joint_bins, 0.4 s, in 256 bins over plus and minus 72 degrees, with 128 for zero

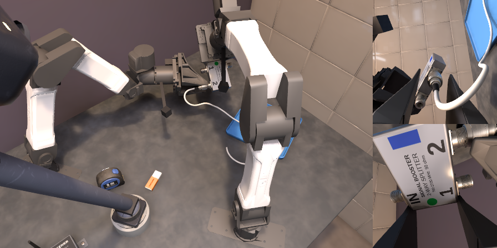R joints 25 11 83 43 88 -4, 466 -104 199, 60 32 -73, -49 87 -2, 59. L joints 35 22 125 -55 56 71, 388 -90 155, 35 -94 -3, 28 14 -95, 42. Camera -240 -221 783, 60 17 -78, 28 -96 0

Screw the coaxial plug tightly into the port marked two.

128 128 128 128 128 128 168 127 143 131 98 126 186 32
